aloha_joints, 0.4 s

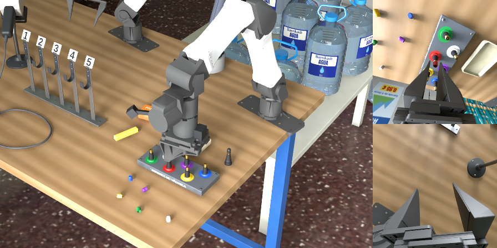R joints -51 -40 141 69 58 81, 240 -323 983, 50 21 -84, 70 -67 25, 75. L joints -5 23 91 66 90 105, 443 291 920, 0 -1 -100, -94 -34 0, 20. Camera 1230 1158 1887, -56 -57 -60, -72 70 1
[-0.091, 0.394, 1.596, 1.154, 1.563, 1.831, 0.27, -0.898, -0.691, 2.464, 1.197, 1.020, 1.417, 1.00]

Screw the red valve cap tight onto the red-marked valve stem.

[-0.083, 0.371, 1.628, 1.147, 1.574, 1.983, 0.27, -0.898, -0.691, 2.464, 1.197, 1.020, 1.417, 1.00]
